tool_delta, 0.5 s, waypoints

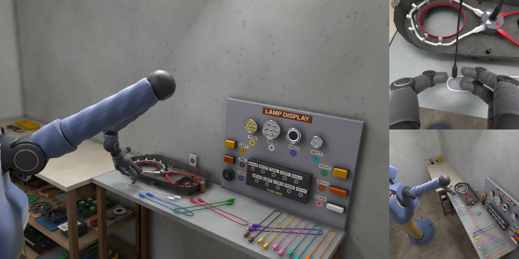R -308 779 1745, 29 83 48, 85 1 -52, 23, tips 0 -24 159, 15 22 160, -15 22 160. Base. Camera 832, 1 28 96, 100 -4 0

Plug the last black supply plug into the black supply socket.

R500503540501493499499t500500500i500500500m500500500 B500500500
